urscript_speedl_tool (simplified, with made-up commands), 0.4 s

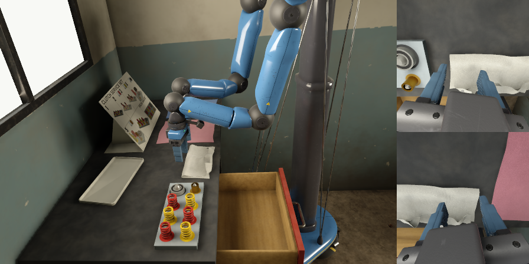R -112 653 1195, 0 100 0, -11 0 99, 57. L -128 653 1033, 0 100 0, 28 0 96, 55. Base. Camera 1545, -5 48 88, 100 9 0

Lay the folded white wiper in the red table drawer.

right: speedl(in_tool([-0.011, 0.003, 0.014, 0.00, 0.00, -0.62]), a=5)
right: rq_move(99)
left: speedl(in_tool([-0.007, -0.002, 0.016, 0.00, 0.00, 0.60]), a=5)
left: rq_move(105)
set_base([0.000, 0.000, 0.000])
